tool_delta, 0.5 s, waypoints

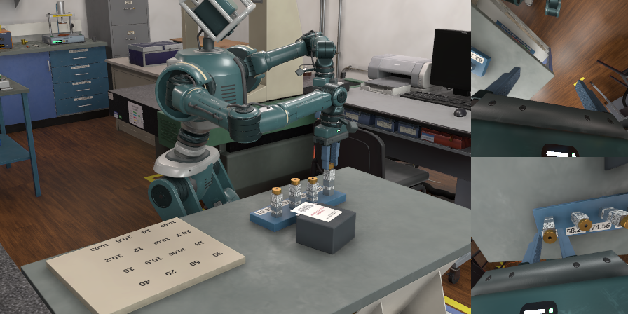R 274 552 1560, -1 100 1, -71 0 -71, 32. L 296 469 1877, 0 100 0, 41 0 91, 110. Base. Camera 678, 0 32 95, 100 1 0

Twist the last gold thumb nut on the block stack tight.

R499500500500500381500 L500500500500500500500 B499499500
